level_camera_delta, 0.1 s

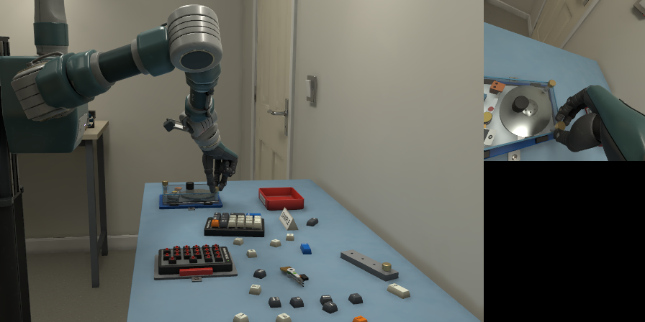R -66 342 1357, 0 100 0, 48 0 88, 11, tips 15 32 125, 24 57 125, 7 58 126, -9 43 56, -22 42 51. Base. Camera 1246, 0 20 98, 100 -1 0

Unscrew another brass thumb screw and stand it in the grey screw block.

R499499499500519500503t500499500i500503500m500503500r500500500l500500500 B500500500
